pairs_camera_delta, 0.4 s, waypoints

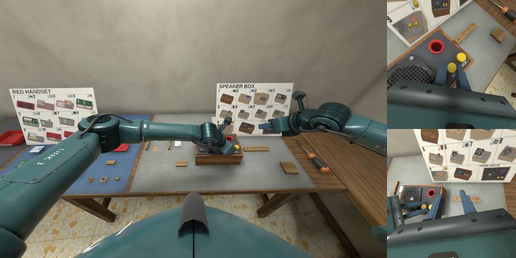R 300 -14 529, -19 6 98, 97 -17 20, 40. L 161 84 589, 54 33 78, 55 56 -62, 21. Base. Head 0 43. Camera 563, 0 -73 -68

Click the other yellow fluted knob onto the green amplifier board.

R: position x=-1 y=-1 z=-1 | L: position x=+0 y=-7 z=-7 rotation rx=-0.1 ry=-0.1 rz=+0.1 grip=-21 | base forward=+0 left=+0 turn_left=+0.0
